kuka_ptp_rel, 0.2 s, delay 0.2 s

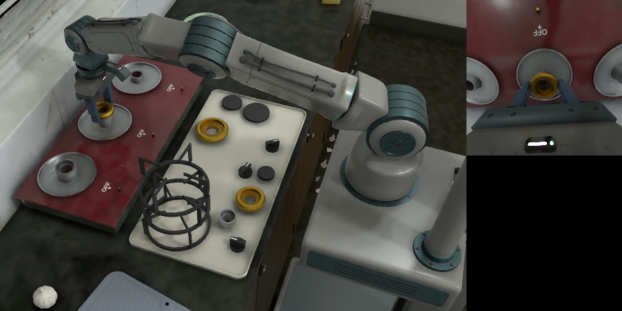R joints -12 67 -33 53 32 67 -17, 747 -22 114, 0 -1 -100, -2 100 -1, 57. Torso joints 596. Camera 100 828 1067, 22 -64 -74, -94 -34 1

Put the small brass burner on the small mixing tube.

PTP_REL {A1 0.14, A2 0.40, A3 0.14, A4 -0.15, A5 0.04, A6 -0.30, A7 -0.03}
GRIP(46.7)
